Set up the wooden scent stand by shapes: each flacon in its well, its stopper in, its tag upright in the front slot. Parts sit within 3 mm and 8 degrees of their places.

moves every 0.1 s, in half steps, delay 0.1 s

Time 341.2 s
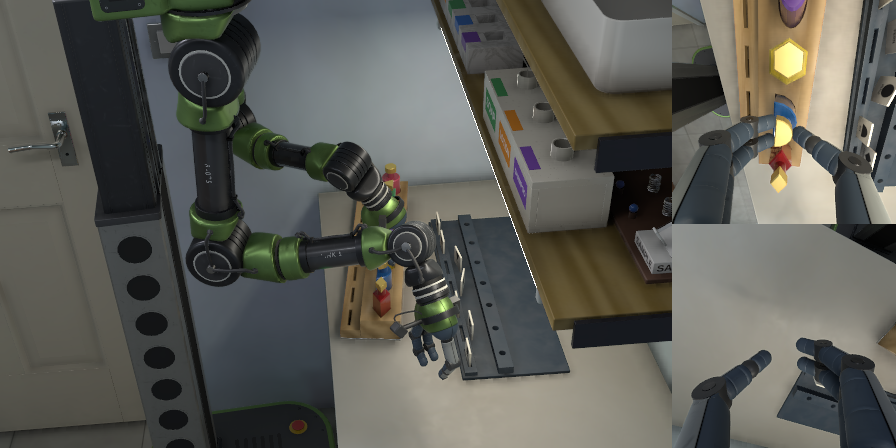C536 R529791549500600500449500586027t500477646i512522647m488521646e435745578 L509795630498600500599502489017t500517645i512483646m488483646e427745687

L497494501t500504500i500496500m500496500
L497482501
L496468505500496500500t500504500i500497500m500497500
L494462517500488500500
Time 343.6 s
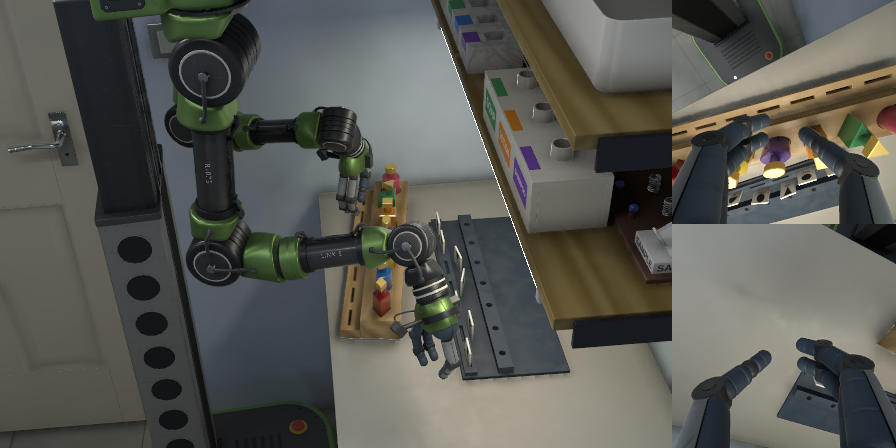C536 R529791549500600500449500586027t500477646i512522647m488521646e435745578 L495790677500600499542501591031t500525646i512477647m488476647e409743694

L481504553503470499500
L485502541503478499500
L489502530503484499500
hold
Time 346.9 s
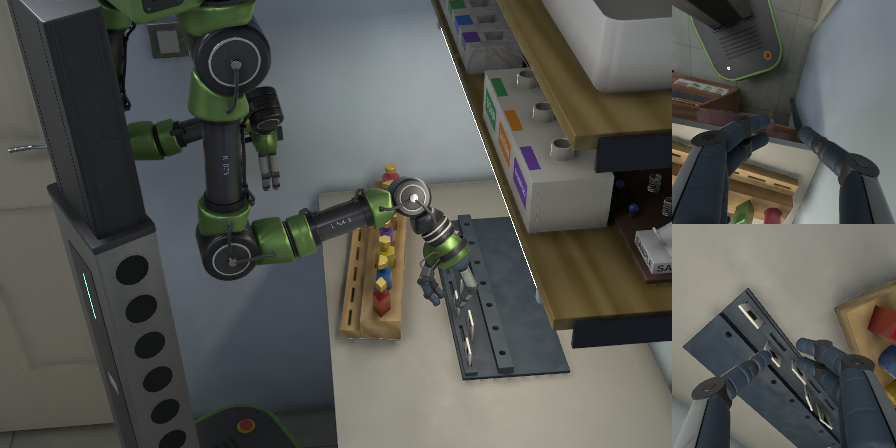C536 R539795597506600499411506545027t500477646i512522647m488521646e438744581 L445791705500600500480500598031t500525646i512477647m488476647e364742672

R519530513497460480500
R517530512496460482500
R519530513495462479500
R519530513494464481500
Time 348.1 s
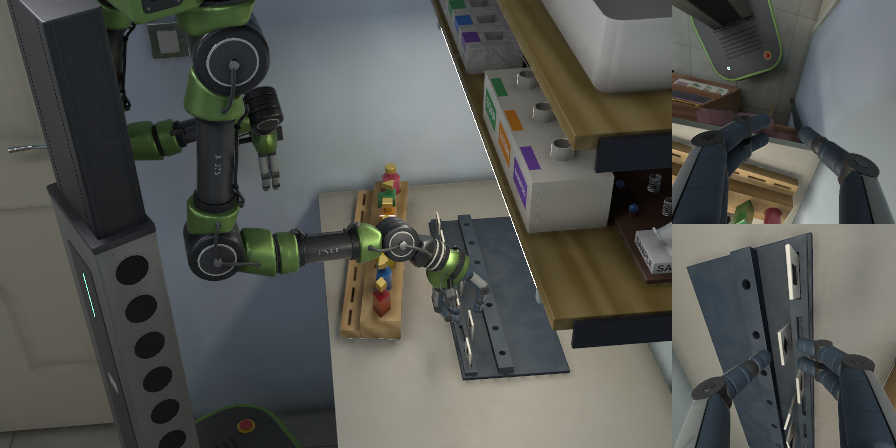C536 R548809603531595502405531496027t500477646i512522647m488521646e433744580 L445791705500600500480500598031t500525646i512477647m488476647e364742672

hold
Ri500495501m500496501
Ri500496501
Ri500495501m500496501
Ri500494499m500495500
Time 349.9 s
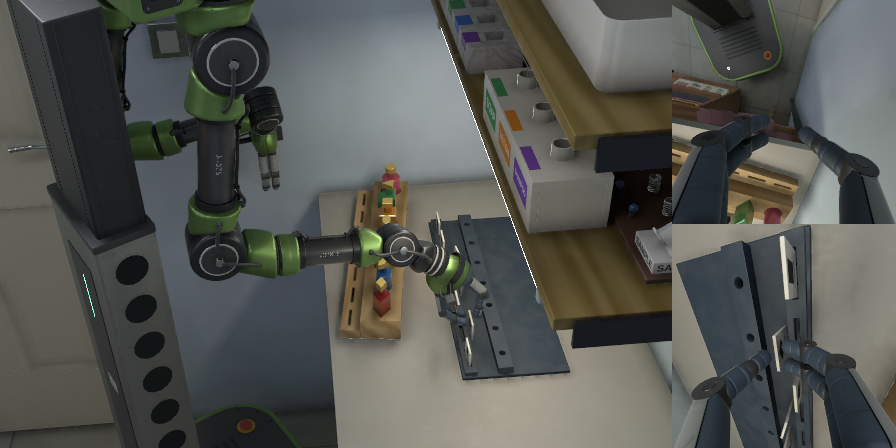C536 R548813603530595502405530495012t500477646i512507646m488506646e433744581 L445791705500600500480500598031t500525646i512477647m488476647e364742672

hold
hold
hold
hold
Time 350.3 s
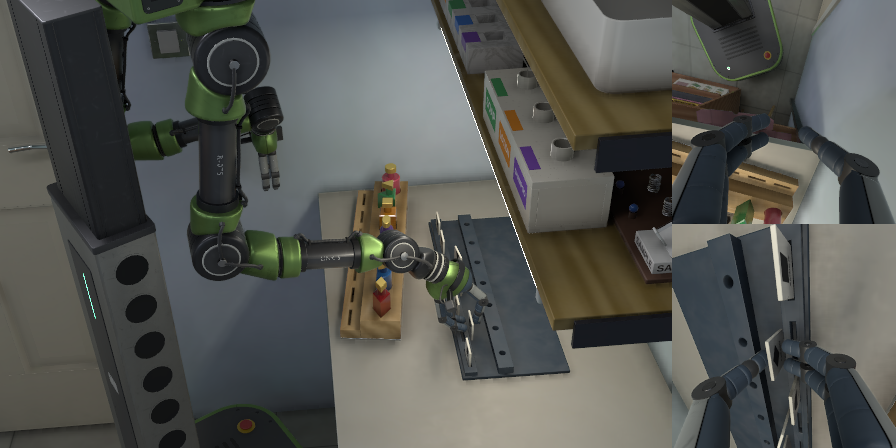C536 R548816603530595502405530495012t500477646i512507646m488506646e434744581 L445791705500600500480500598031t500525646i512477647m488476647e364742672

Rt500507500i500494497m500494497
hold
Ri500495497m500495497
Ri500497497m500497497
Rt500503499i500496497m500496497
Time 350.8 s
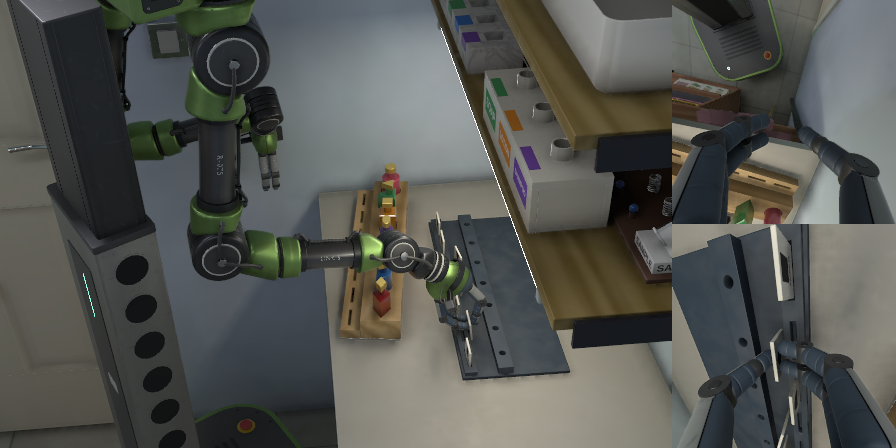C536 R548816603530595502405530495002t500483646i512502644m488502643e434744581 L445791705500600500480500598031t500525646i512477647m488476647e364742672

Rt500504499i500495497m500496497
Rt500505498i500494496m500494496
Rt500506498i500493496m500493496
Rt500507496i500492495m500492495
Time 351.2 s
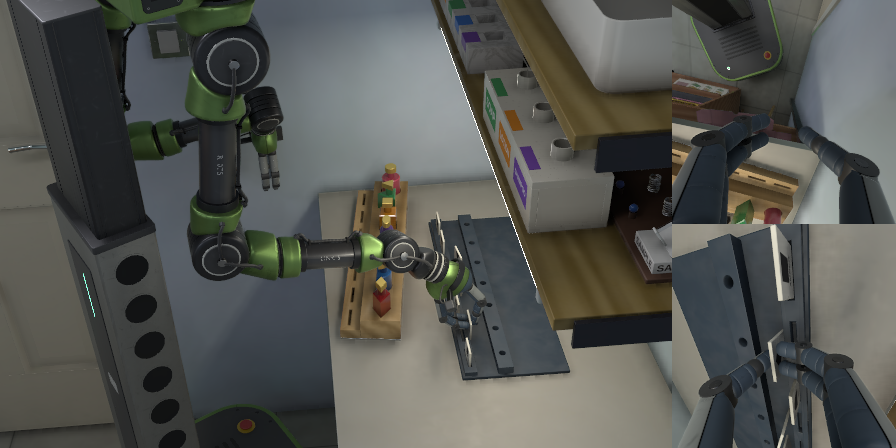C536 R548816603530595502405530495000t500483646i512500642m488500641e434744581 L445791705500600500480500598031t500525646i512477647m488476647e364742672

Rt500508496i500492495m500492495
hold
hold
hold
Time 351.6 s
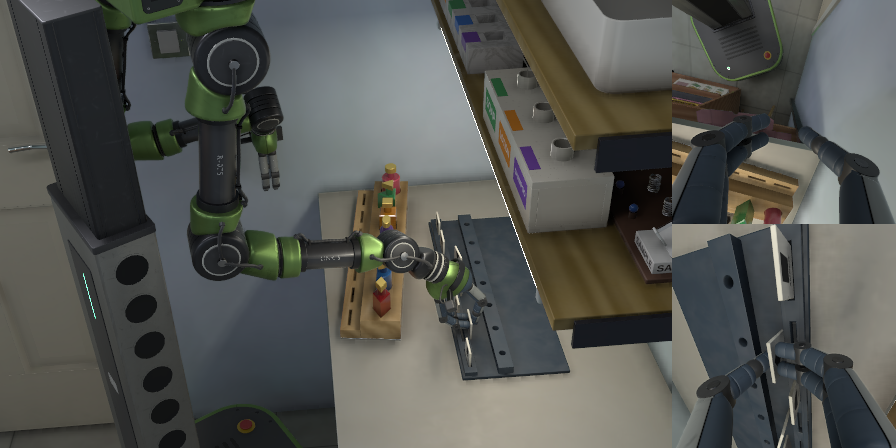C536 R548816603530595502405530495000t500483645i512499640m488499640e434744581 L445791705500600500480500598031t500525646i512477647m488476647e364742672

R498482499
R496462501
R482434504498502499500
R463414508
R431406514496504499500
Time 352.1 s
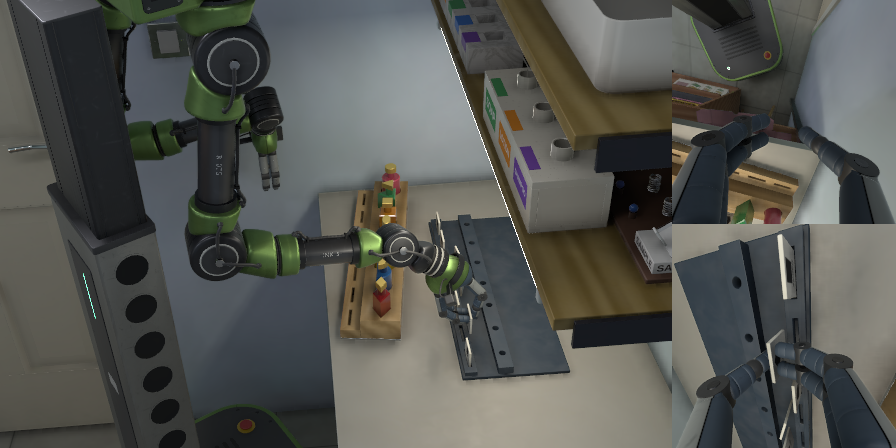C536 R547811603530595501405530495000t500483645i512499640m488499640e432744580 L445791705500600500480500598031t500525646i512477647m488476647e364742672

R406410519496504499500
R385422525494506500500
R376432526494506500500
R372438526494508500500
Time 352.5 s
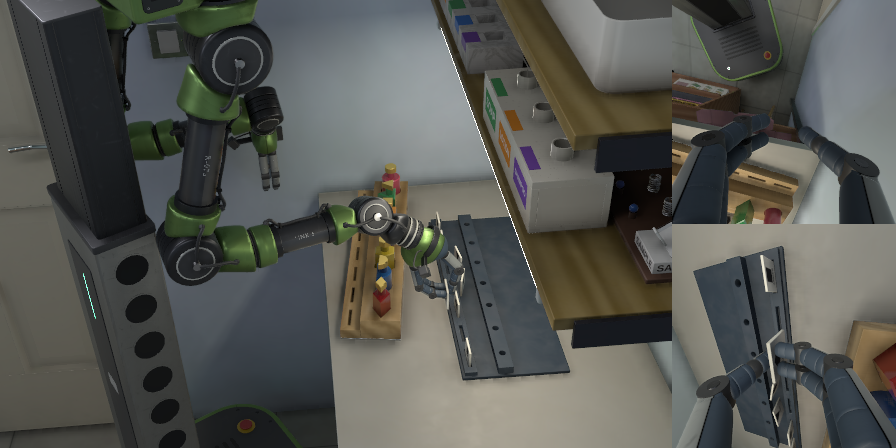C536 R534796606531595498405531497000t500483645i512499640m488499640e421740572 L445791705500600500480500598031t500525646i512477647m488476647e364742672

R372444526
R372450526496506501500
R372458524496506501500
R380472521494506500500
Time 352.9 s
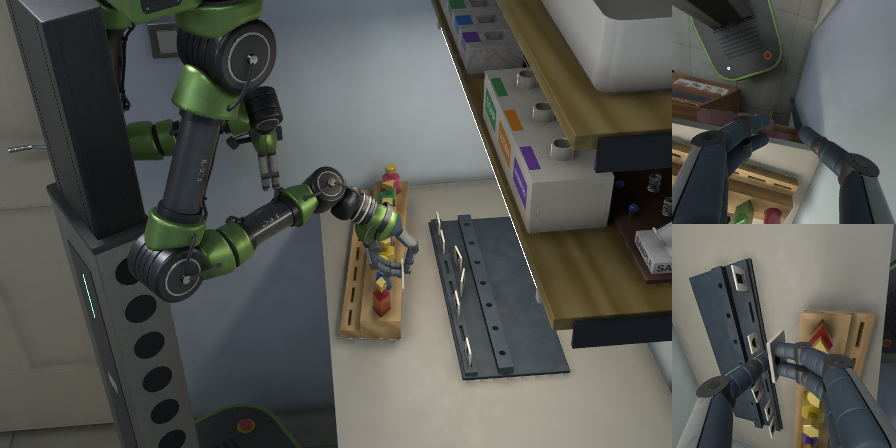C536 R512786610531595494405531499000t500483645i512499640m488499640e418734553 L445791705500600500480500598031t500525646i512477647m488476647e364742672

R390490516494506500500
R409522512496506501500
R425556509496506501500
R447590506495506502500
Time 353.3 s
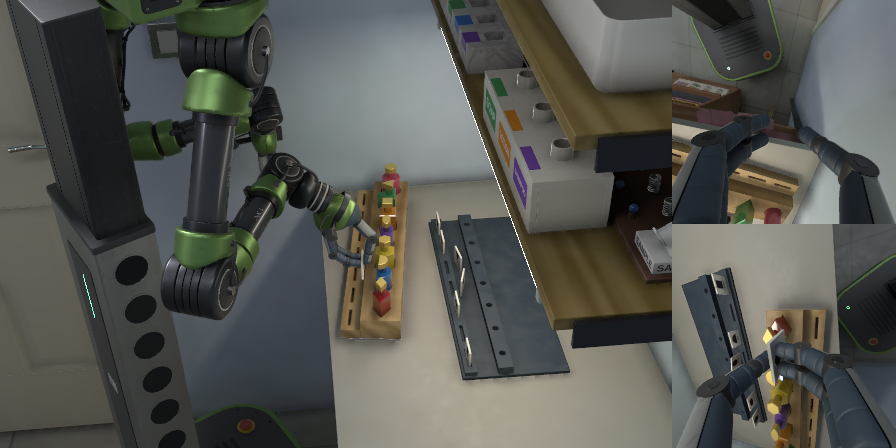C536 R494783613532594490405533502000t500483645i512499640m488499640e436731537 L445791705500600500480500598031t500525646i512477647m488476647e364742672

R466610505495504502500
R482608504495504502500
R491594501
R496570501
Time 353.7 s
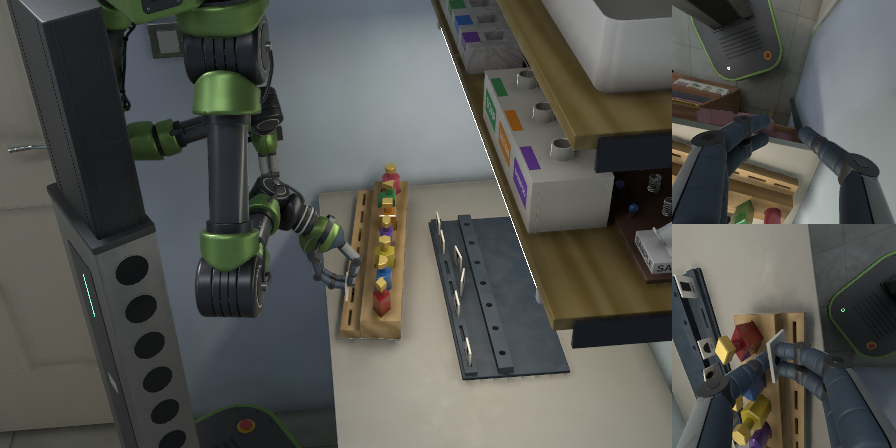C536 R487799613532594486406533503000t500483645i512499640m488499640e446733539 L445791705500600500480500598031t500525646i512477647m488476647e364742672

R498548499
R500528500500500500500
hold
hold
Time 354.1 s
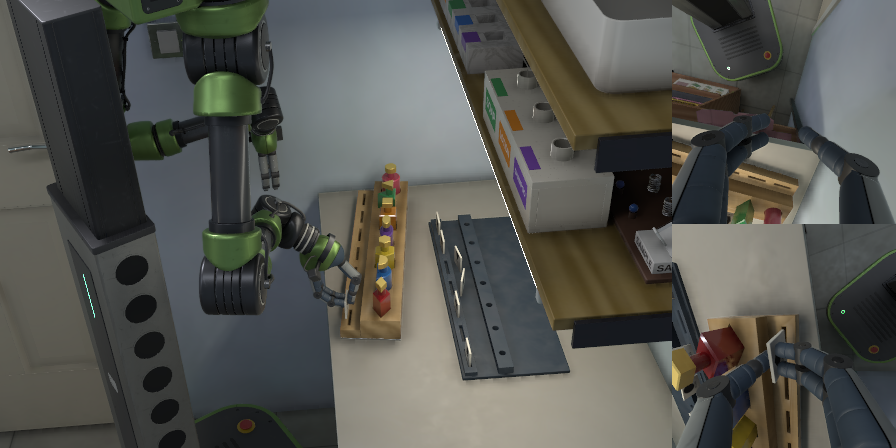C536 R487809614531594485405532504000t500483645i512499640m488499640e446735541 L445791705500600500480500598031t500525646i512477647m488476647e364742672

hold
hold
R500500500500502500500
R503502497501502498500
R503506497499502497500
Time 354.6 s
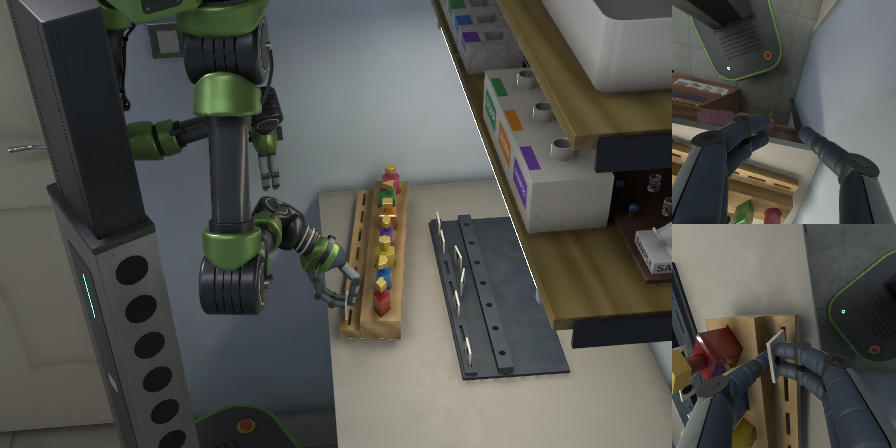C536 R487810614531594485405532504000t500483645i512499640m488499640e446735542 L445791705500600500480500598031t500525646i512477647m488476647e364742672

R503510497
R500510500
R501508504
R501508504504500499500
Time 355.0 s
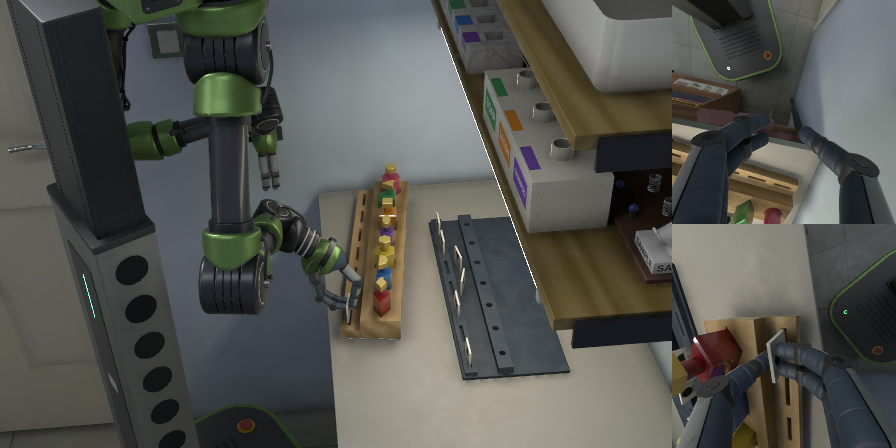C536 R487811613532593485406533505000t500483645i512499640m488499640e446735542 L445791705500600500480500598031t500525646i512477647m488476647e364742672

R499508502511500500500
R498508495515500499500
R496510492518500498500
R498510493518500498500
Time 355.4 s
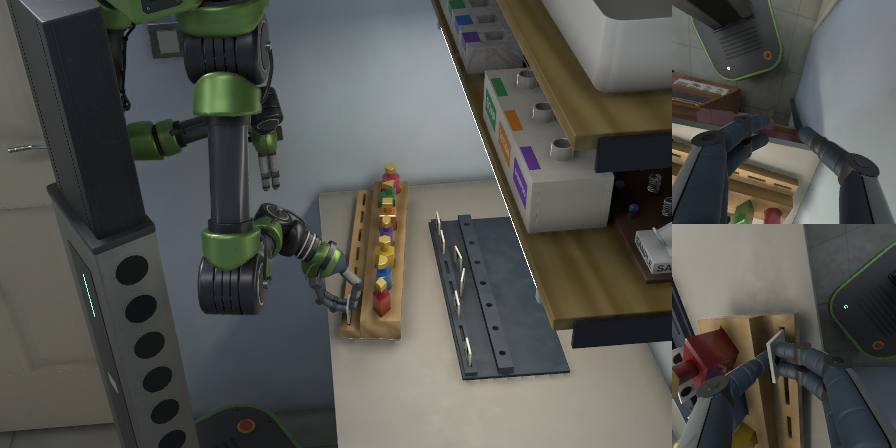C536 R487813613533594490406533507000t500483645i512499640m488499640e446735541 L445791705500600500480500598031t500525646i512477647m488476647e364742672

R499512496
R499510496
R498508499
hold
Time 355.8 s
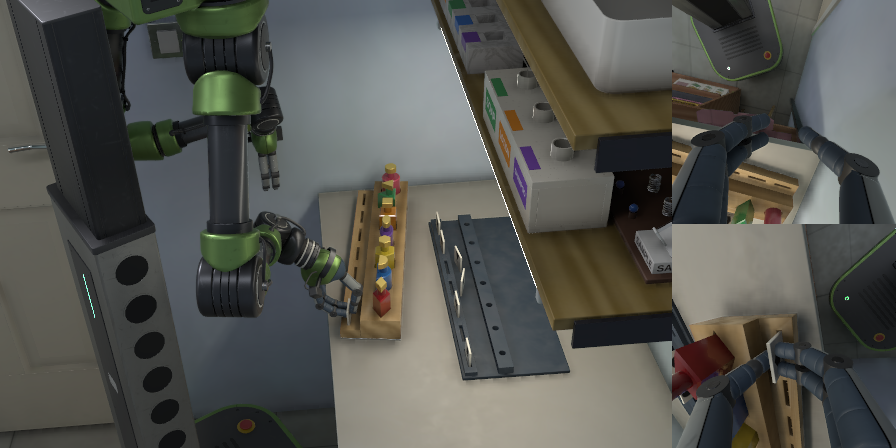C536 R487815613533594496406534509000t500483645i512499640m488499640e446733539 L445791705500600500480500598031t500525646i512477647m488476647e364742672

hold
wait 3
R500500500
hold
hold
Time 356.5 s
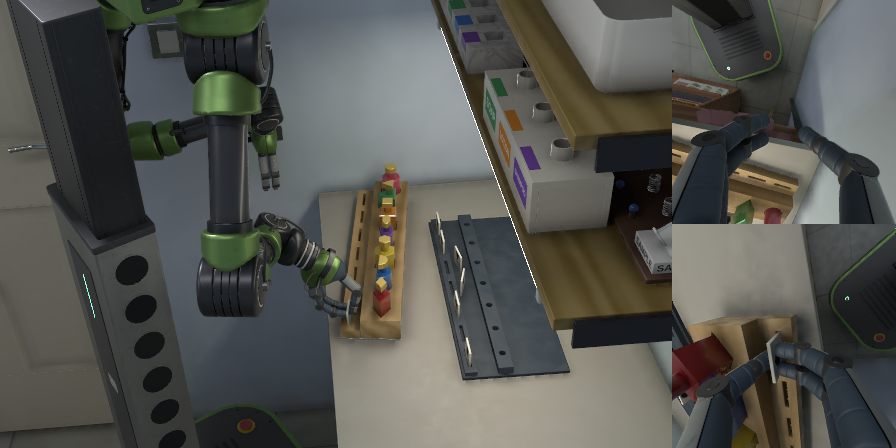C536 R487815613533594496406534509000t500483645i512499640m488499640e446733539 L445791705500600500480500598031t500525646i512477647m488476647e364742672

Rt500499500i500501500m500501500
Rt500494500i500506504m500506504
Rt500493500i500508504m500508504
Rt500494499i500508504m500508504
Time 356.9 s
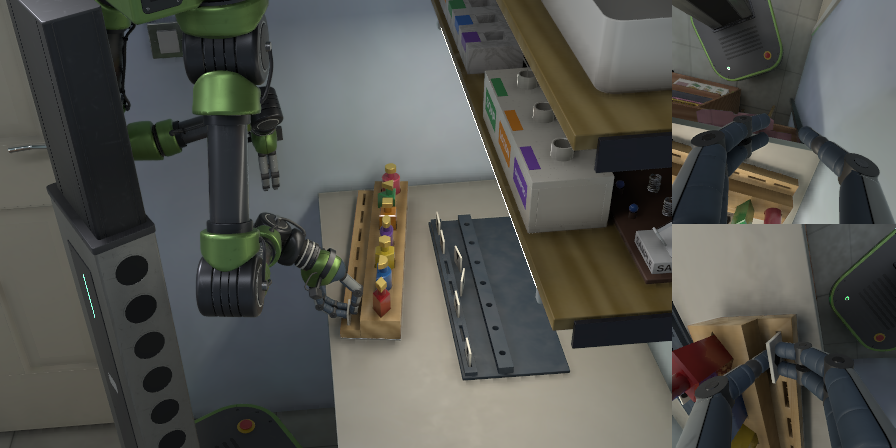C536 R487815613533594496406534509003t500481645i512500641m488500641e446733539 L445791705500600500480500598031t500525646i512477647m488476647e364742672

R499500502t500499500i500504503m500504503
Rm500501502
Rt500502501i500499501
Rm500499500
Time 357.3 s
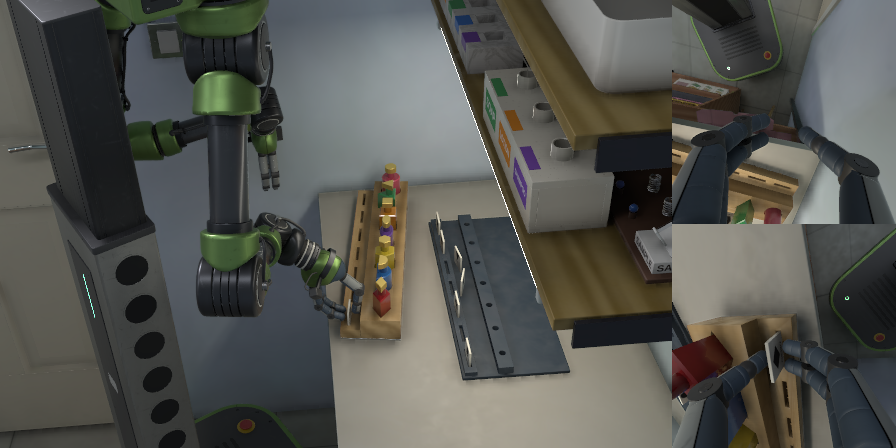C536 R487815613533594496406534509014t500476645i512507646m488507646e446733539 L445791705500600500480500598031t500525646i512477647m488476647e364742672

hold
hold
hold
R500496500
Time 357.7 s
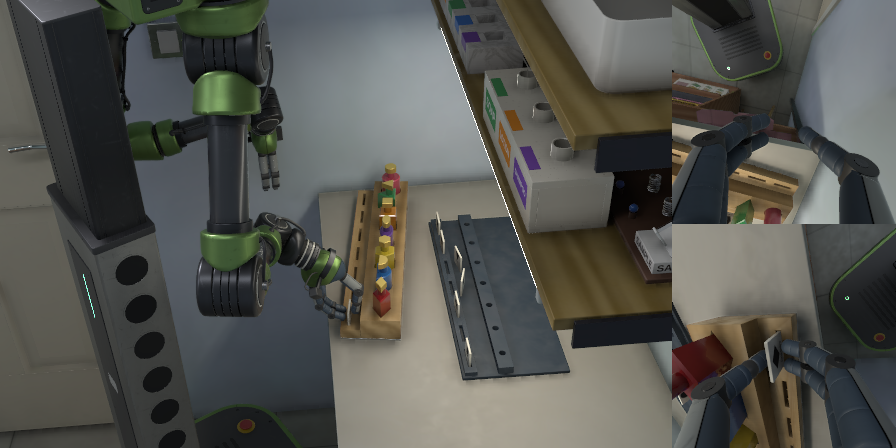C536 R487815613533594496406534509012t500478645i512506646m488507646e446733539 L445791705500600500480500598031t500525646i512477647m488476647e364742672

R500490500
R501476498
R501462498
R503438499
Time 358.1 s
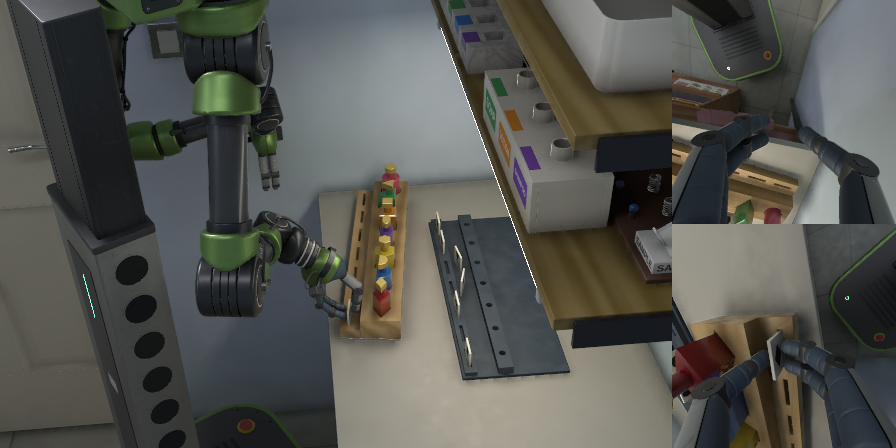C536 R488814613533594496406534509012t500478645i512506646m488507646e446733538 L445791705500600500480500598031t500525646i512477647m488476647e364742672

R508418501500498500500
R523408502500496500500
R537410503500496500500
R558422504500496500500
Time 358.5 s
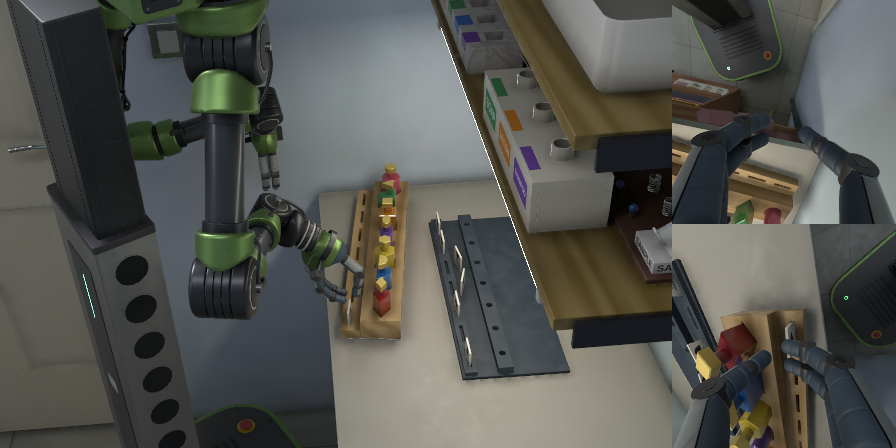C536 R489802613533594496406533508012t500478645i512506646m488507646e443731535 L445791705500600500480500598031t500525646i512477647m488476647e364742672

R578434507500494500500
R601450509500494500500
R620464509501492498500
R631476509501492498500
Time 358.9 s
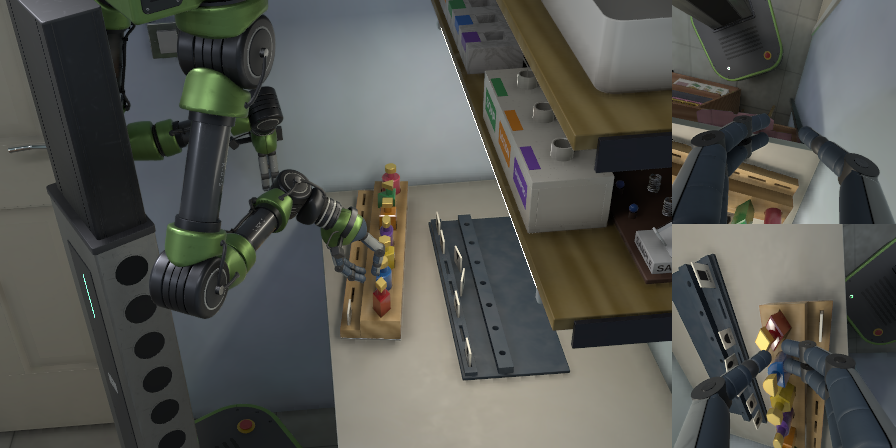C536 R500790614532595497405532505012t500478645i512506646m488507646e427732541 L445791705500600500480500598031t500525646i512477647m488476647e364742672

R635484508501492498500
R631494509501492498500
R623504508500492500500
R606522506500492500500
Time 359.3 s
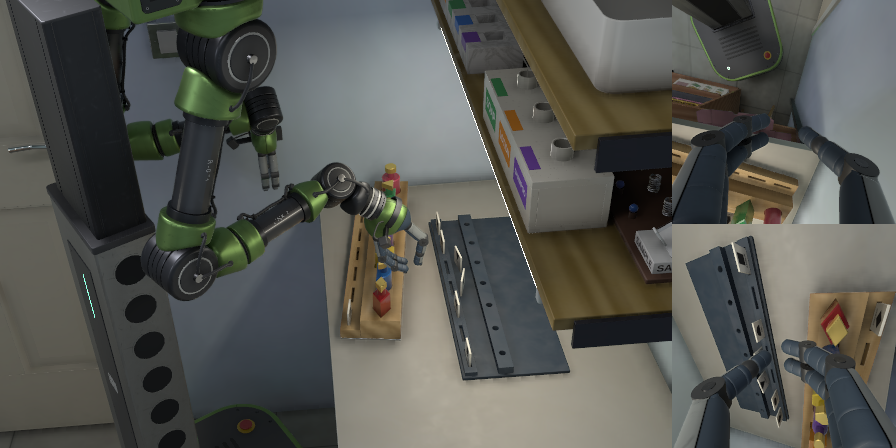C536 R522787616532595499405532501012t500478645i512506646m488507646e422738562 L445791705500600500480500598031t500525646i512477647m488476647e364742672

R589538506
R566560505500496500500
R548576502501496498500
R530580500500496500500
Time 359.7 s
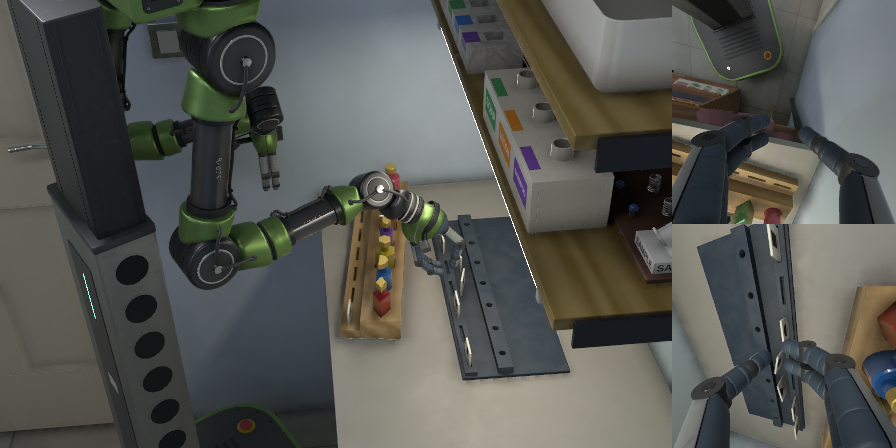C536 R539793618531595500405531497012t500478645i512506646m488507646e430743574 L445791705500600500480500598031t500525646i512477647m488476647e364742672

R515574501
R506558500502498501500
R500540500
R498522499
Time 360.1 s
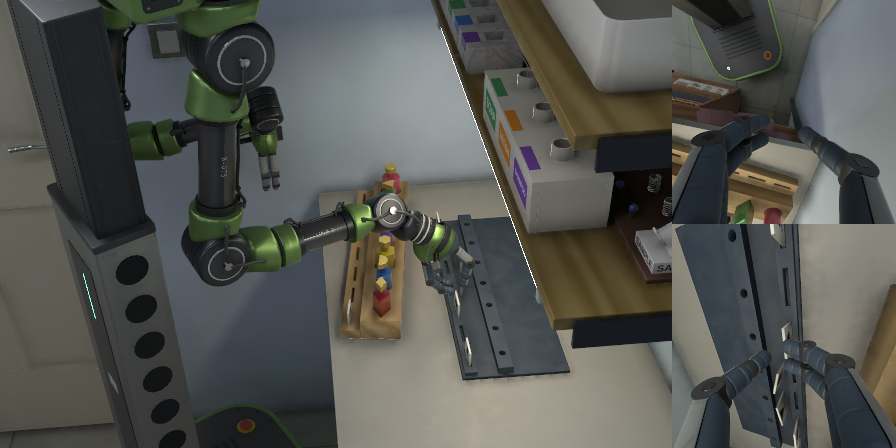C536 R543806618531595501405531496012t500478645i512506646m488507646e434744576 L445791705500600500480500598031t500525646i512477647m488476647e364742672

hold
hold
hold
R497516501
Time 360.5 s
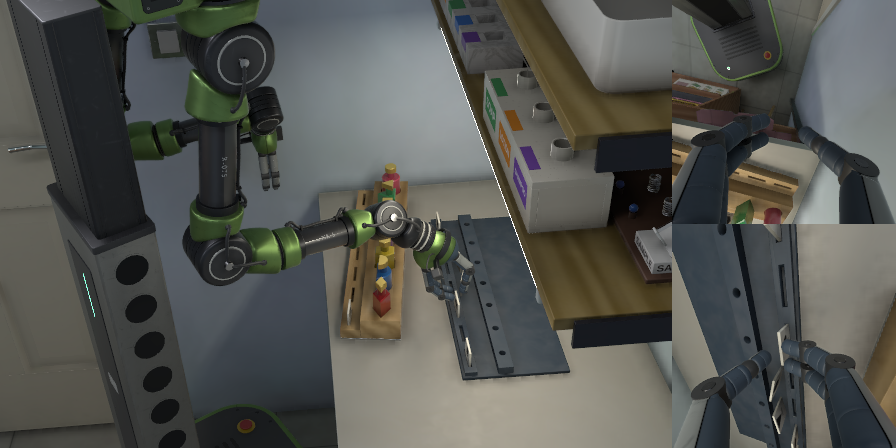C536 R543809618531595502405531495012t500478645i512506646m488507646e434744577 L445791705500600500480500598031t500525646i512477647m488476647e364742672

R497530501
R497538501
R498534499
R498522499
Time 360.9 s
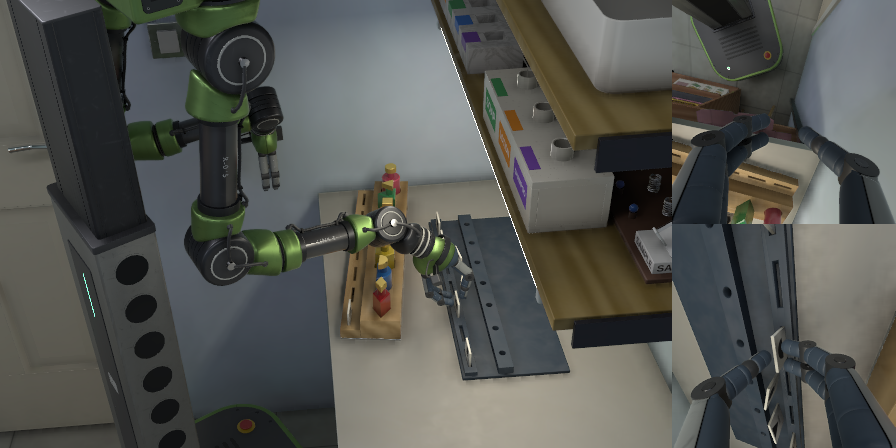C536 R543813618531595502405531495012t500478645i512506646m488507646e435744577 L445791705500600500480500598031t500525646i512477647m488476647e364742672

hold
hold
R498500499
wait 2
Rt500507500i500495497m500494497
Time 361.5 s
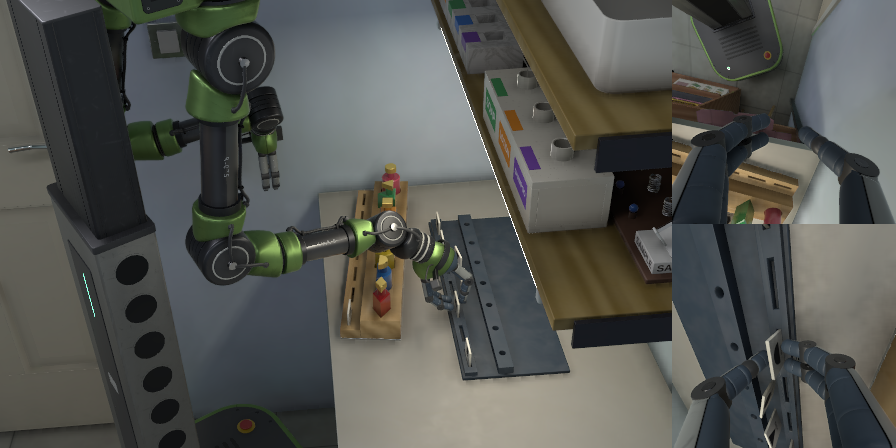C536 R542816618531595502405531495012t500478645i512506646m488507646e436744577 L445791705500600500480500598031t500525646i512477647m488476647e364742672

hold
Ri500495497m500494497
Ri500496497m500496497
Rt500503500i500496497m500496497
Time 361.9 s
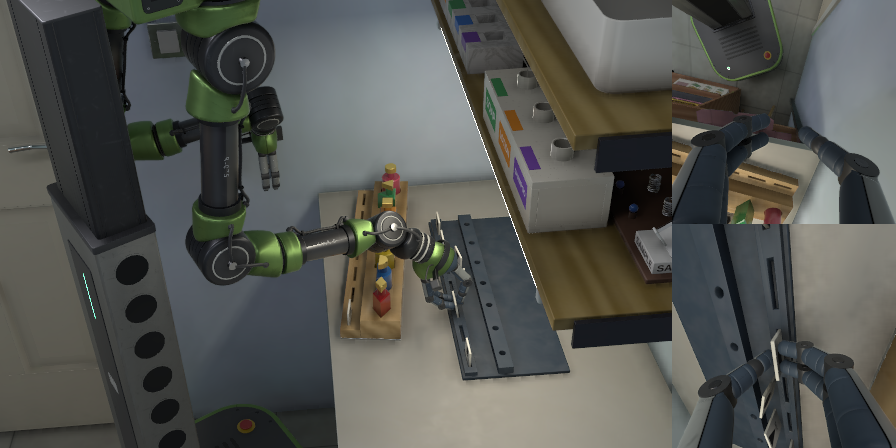C536 R542816618531595502405531495002t500483646i512502643m488502643e436744577 L445791705500600500480500598031t500525646i512477647m488476647e364742672

Rt500504499i500494496m500495496
Rt500505499i500493496m500494496
Rt500506498i500492496m500493496
Rt500507497i500492495m500492495
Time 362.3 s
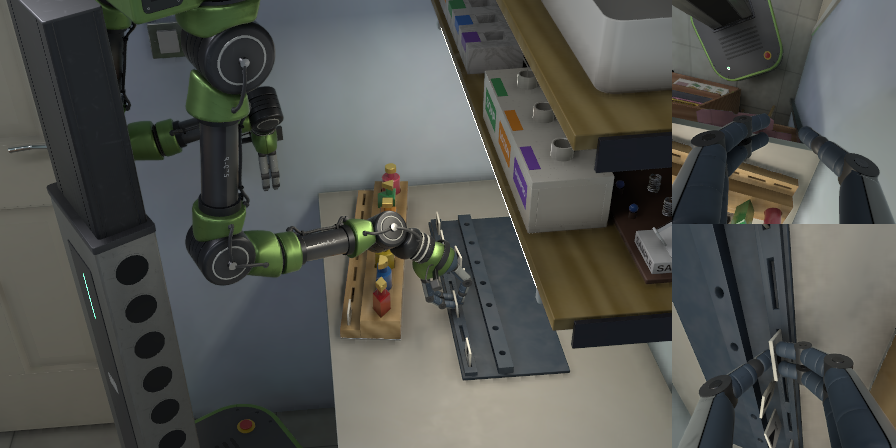C536 R542816618531595502405531495000t500483646i512499641m488500641e436744577 L445791705500600500480500598031t500525646i512477647m488476647e364742672

Rt500509496m500492495
hold
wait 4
R499498497
hold
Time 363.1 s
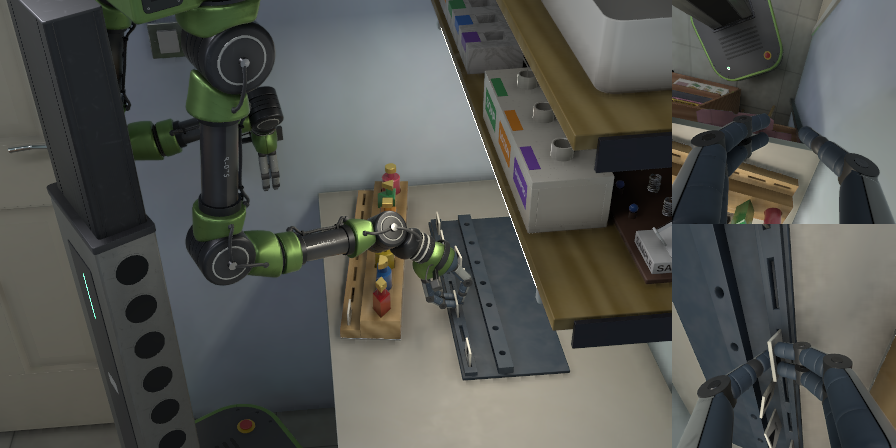C536 R542816618531595502405531495000t500483646i512498640m488498640e436744577 L445791705500600500480500598031t500525646i512477647m488476647e364742672

hold
hold
R498482499
R497462501498500499500
R490432503
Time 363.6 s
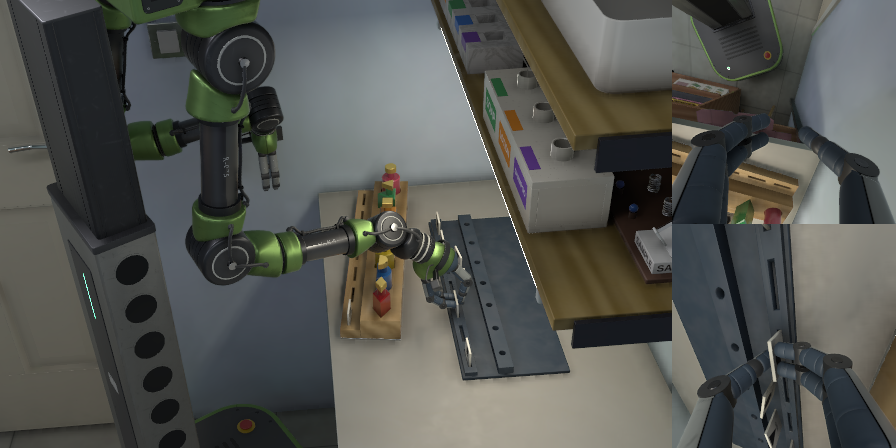C536 R542815618531595502405531495000t500483645i512498640m488498640e436744577 L445791705500600500480500598031t500525646i512477647m488476647e364742672

R479410505498502499500
R460400511496504499500
R438402518496504501500
R413412528494506500500
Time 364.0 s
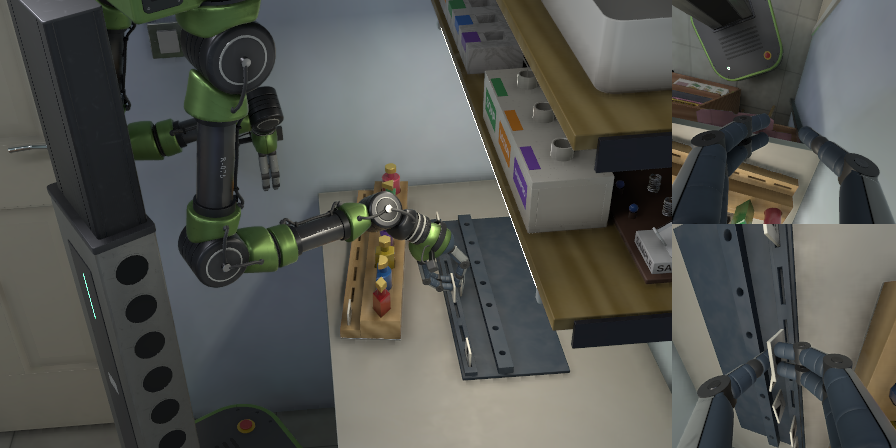C536 R540802619531595500405531496000t500483646i512498640m488498640e432743575 L445791705500600500480500598031t500525646i512477647m488476647e364742672

R394424534494506500500
R380438538494506500500
R374450538494506500500
R370460536494508500500
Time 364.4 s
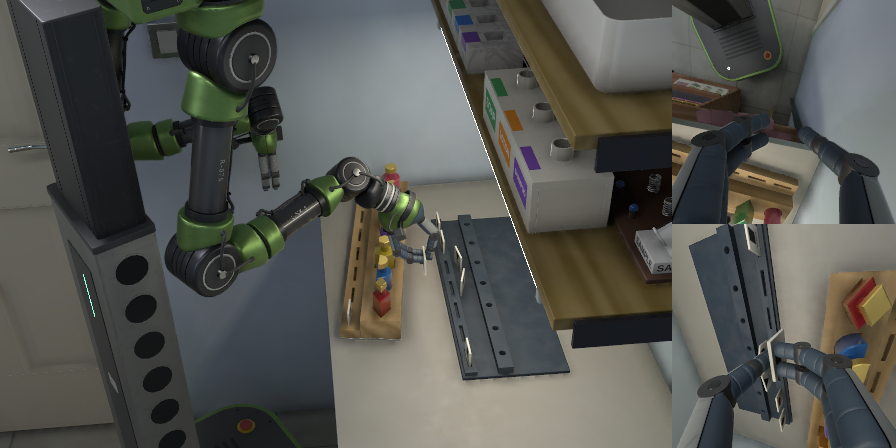C536 R524788624532595495405532498000t500483646i512498640m488498640e430741564 L445791705500600500480500598031t500525646i512477647m488476647e364742672

R371468532494508500500
R380480527496508501500
R391498518495506502500
R411532512495506502500
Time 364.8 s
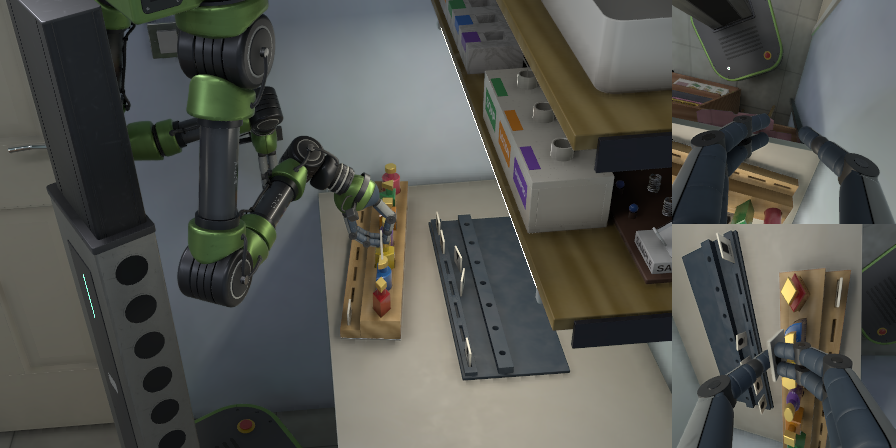C536 R503782629533594491406533501000t500483646i512498640m488498640e438740554 L445791705500600500480500598031t500525646i512477647m488476647e364742672

R429566508493504502500
R453596507496504501500
R473608505496504501500
R487604502496504501500
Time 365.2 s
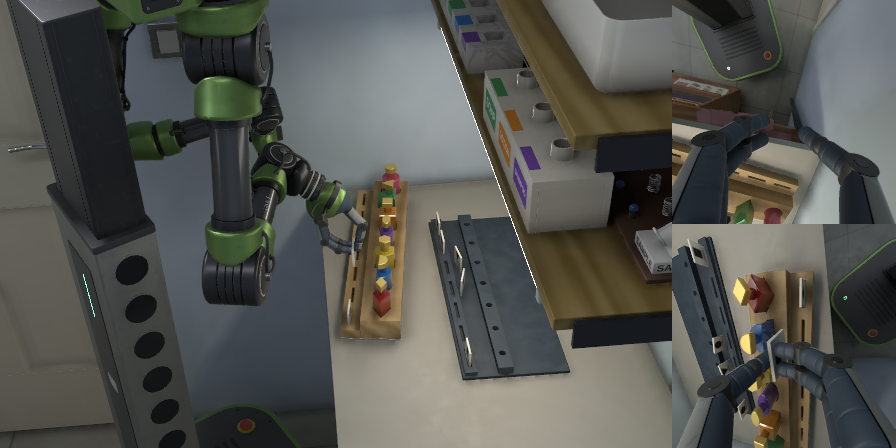C536 R490790631532594487406533502000t500483646i512498640m488498640e446740554 L445791705500600500480500598031t500525646i512477647m488476647e364742672

R494588500497504501500
R498566499
R498544499
R498524499
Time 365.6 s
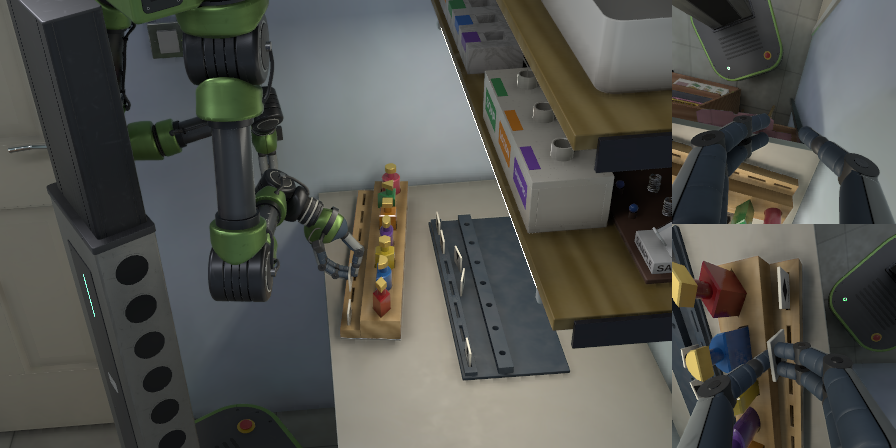C536 R489806631532593485406533504000t500483646i512498640m488498640e447741557 L445791705500600500480500598031t500525646i512477647m488476647e364742672

hold
hold
hold
R500500500
R504502501497502501500
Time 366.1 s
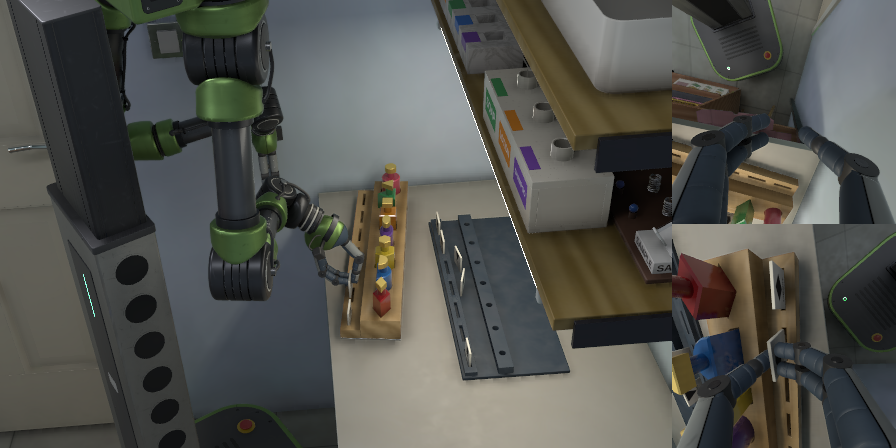C536 R489809631532594485406533504000t500483646i512498640m488498640e447741558 L445791705500600500480500598031t500525646i512477647m488476647e364742672

R506506502496502505500
R506508502
R502512501497502501500
R499510502
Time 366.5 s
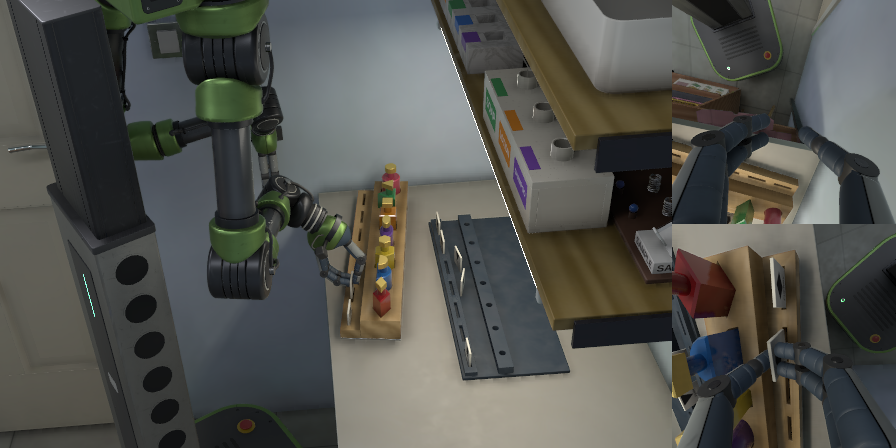C536 R489810632529594483405531504000t500483646i512498640m488498640e447742559 L445791705500600500480500598031t500525646i512477647m488476647e364742672

R498508506
R499506504506500500500
R501508498513500498500
R501510492518500498500
